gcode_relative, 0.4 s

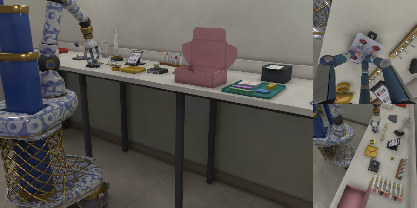R 474 -55 840, 18 -8 -98, 90 -39 20, 19, tips 0 -36 147, 8 4 147, -7 4 147. Base. Camera -1297 -922 1153, 92 24 -30, 24 -97 -1

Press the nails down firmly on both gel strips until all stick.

G91 G1 X-1.4 Y0.2 Z0.8 A0.0 B0.0 C0.0 S18.1
